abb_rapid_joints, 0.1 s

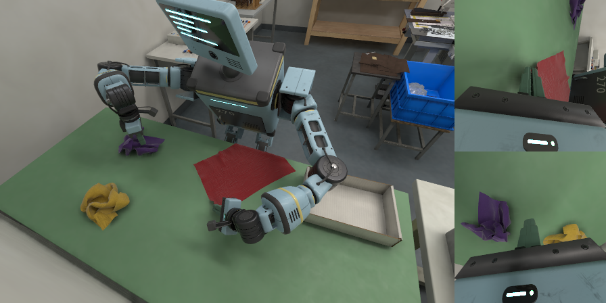R joints 144 56 -93 115 107 -98 -76, 448 -265 163, 0 -1 -100, 70 71 -1, 0. L joints 106 36 -79 76 130 -77 -31, 541 100 32, -33 -73 -60, -76 -16 63, 2. Torso joints 332. Base. Camera 858 325 751, -60 -31 -73, -41 91 -5
T_ROB_R: MoveAbsJ [143.7,56.2,-93.4,115.2,107.2,-98.4,-75.6], vmax, fine, tool0;
T_ROB_R: g_MoveTo 0.0;
T_ROB_L: MoveAbsJ [106.5,35.9,-79.4,76.1,130.3,-77.1,-31.2], vmax, fine, tool0;
T_ROB_L: g_MoveTo 1.8;
Set_torso [331.8];
Set_base [0.0,0.0,0.0];

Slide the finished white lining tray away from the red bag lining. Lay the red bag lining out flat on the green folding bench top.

T_ROB_R: MoveAbsJ [143.7,56.2,-93.4,115.3,107.2,-98.3,-75.5], vmax, fine, tool0;
T_ROB_R: g_MoveTo 0.4;
T_ROB_L: MoveAbsJ [109.2,36.2,-82.7,76.1,128.8,-69.9,-15.2], vmax, fine, tool0;
T_ROB_L: g_MoveTo 0.1;
Set_base [0.1,0.0,0.0];
